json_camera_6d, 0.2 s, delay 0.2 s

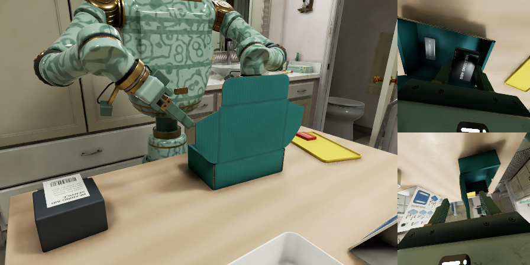R -43 -33 590, 64 55 54, -46 -28 84, 70. L 149 -18 800, 0 94 34, 90 -15 42, 51. Base. Camera 372, 0 -94 -33
{"right": {"position": [-0.043, -0.033, 0.590], "rotation": [-0.618, 0.783, -0.076, -0.464, -0.285, 0.839], "gripper": 0.070}, "left": {"position": [0.149, -0.018, 0.800], "rotation": [-0.443, -0.302, 0.844, 0.897, -0.153, 0.415], "gripper": 0.051}, "base": [0.000, 0.000, 0.000]}

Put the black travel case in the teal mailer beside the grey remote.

{"right": {"position": [-0.043, -0.033, 0.591], "rotation": [-0.617, 0.783, -0.075, -0.464, -0.285, 0.839], "gripper": 0.070}, "left": {"position": [0.108, 0.053, 0.784], "rotation": [-0.445, -0.295, 0.845, 0.895, -0.147, 0.420], "gripper": 0.049}, "base": [0.000, 0.000, 0.000]}
